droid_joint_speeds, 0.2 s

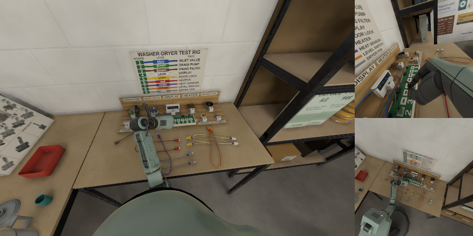R joints -5 19 114 -49 -101 105, 658 -119 932, 69 -17 -70, -29 -96 -5, 1, tips 20 41 148, 24 69 150, 8 54 76, -13 52 67. Torso joints 535. Base. Head -17 46. Camera 107 -23 1516, 67 -20 -72, -29 -96 0

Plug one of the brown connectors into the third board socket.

[-0.06, -0.10, -0.17, 0.05, 0.14, 0.17, 1.00, -0.005, -0.021, 0.012, -0.003, 0.018, 0.010, 0.000, 0.000, 0.000, 0.000, 0.000, 0.000, 0.000, 0.000, 0.000, 0.00, 0.00, 0.00]
